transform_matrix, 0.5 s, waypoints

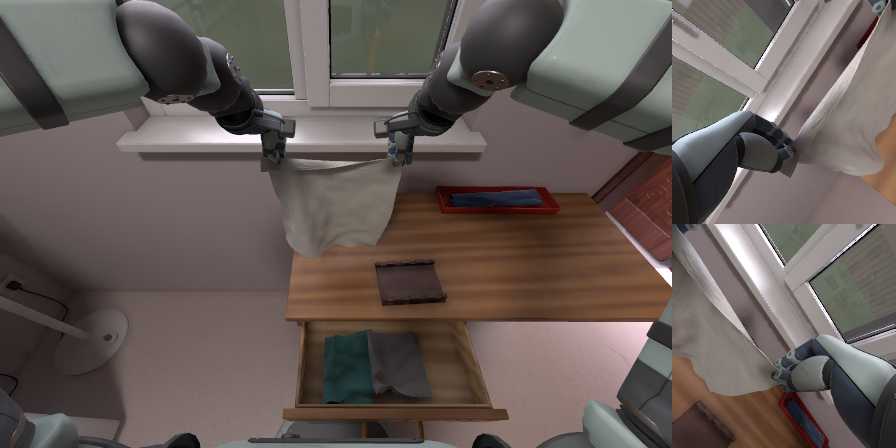R 524 -111 1130, -1 0 -100, 99 15 -1, 0, tips 13 40 103, 20 44 106, 2 38 104, -10 38 102. L 523 109 1133, 0 0 -100, -98 18 0, 0, tips 13 -40 101, 16 -50 105, 3 -47 104, -11 -45 102. Base. Head 0 50. Camera 131 0 1420, 64 0 -77, 0 -100 0
right matrix: -0.146 0.989 -0.006 0.524 0.989 0.146 -0.005 -0.111 -0.004 -0.006 -1.000 1.130; gripper: 0.000; thumb: 0.013 0.040 0.103; index: 0.020 0.044 0.106; middle: 0.002 0.038 0.104; ring: -0.010 0.038 0.102
left matrix: -0.183 -0.983 -0.001 0.523 -0.983 0.183 -0.004 0.109 0.004 0.000 -1.000 1.133; gripper: 0.000; thumb: 0.013 -0.040 0.101; index: 0.016 -0.050 0.105; middle: 0.003 -0.047 0.104; ring: -0.011 -0.045 0.102
base: 0.000 0.000 0.000
head: 0.002 0.872

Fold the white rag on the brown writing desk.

right matrix: -0.147 0.989 -0.006 0.524 0.989 0.147 -0.006 -0.109 -0.005 -0.007 -1.000 1.130; thumb: 0.017 0.063 0.090; index: 0.015 0.024 0.096; middle: 0.004 0.032 0.101
left matrix: -0.183 -0.983 -0.001 0.523 -0.983 0.183 -0.004 0.111 0.004 0.000 -1.000 1.133; thumb: 0.016 -0.057 0.092; index: 0.016 -0.035 0.099; middle: 0.004 -0.042 0.102
base: -0.003 -0.027 0.000
head: 0.005 0.874
